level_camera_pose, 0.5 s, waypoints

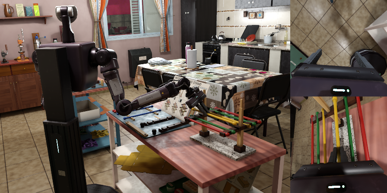R 318 533 1470, 57 79 -23, -76 41 -50, 11. L -764 659 2095, -4 99 15, 93 9 -35, 110. Base. Camera 725, -1 27 96, 100 5 0
R580633617557579477424541450011 L309665774496599515593509465110 B500500500

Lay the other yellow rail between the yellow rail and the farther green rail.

R585634614558578478424542450000
